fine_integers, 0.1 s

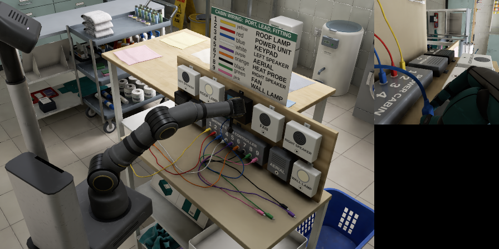R 620 -162 210, 67 -8 -74, 13 99 0, 2, tips 13 29 104, 13 50 105, 6 37 55. Base. Camera -547 -762 1054, 68 48 -56, 57 -82 -1
62003,-16164,21018,1523,23960,-571,215,1289,2897,10417,1340,5025,10521,583,3717,5476,0,0,0

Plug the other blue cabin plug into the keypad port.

62425,-16315,21097,1539,23938,-586,0,1381,3332,10301,1303,4631,10409,582,3720,5492,6,-13,1
